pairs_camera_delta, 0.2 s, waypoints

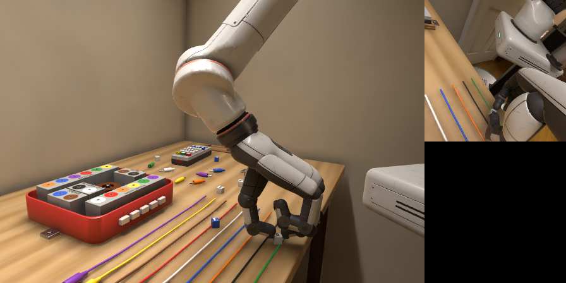R 113 165 530, -3 98 21, 100 4 -3, 0, tips 24 50 155, 26 80 157, 9 62 105, -14 57 93, -30 55 85. Base. Camera 281, 3 -98 -21

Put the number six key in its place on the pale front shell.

position x=+3 y=-17 z=+6 rotation rx=+0.1 ry=-1.9 rz=-0.5 thumb thumb_x=+2 thumb_y=+11 thumb_z=-6 index index_x=+2 index_y=-11 index_z=-6 middle middle_x=+0 middle_y=+0 middle_z=-5 ring ring_x=+0 ring_y=+0 ring_z=-4 little little_x=+1 little_y=+1 little_z=-4 | base forward=+0 left=+0 turn_left=+0.0
